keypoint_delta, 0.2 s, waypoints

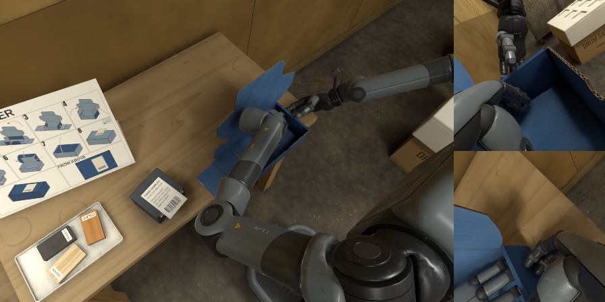R 279 823 591, -80 23 -56, -21 75 62, 52, tips 16 13 123, 27 81 125, 6 81 124, -16 81 121. L 205 871 540, 5 100 5, -68 7 -73, 96, tips 17 13 122, 29 -106 123, 6 -109 124, -18 -107 121. Base. Camera 1694, 5 88 47, 100 -5 0

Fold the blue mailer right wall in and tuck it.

R501497500503500500503494493t500501500i500496500m500500501r500500500 L499494496498500500501501498t500500500i500500500m500488496r500500500 B500500500
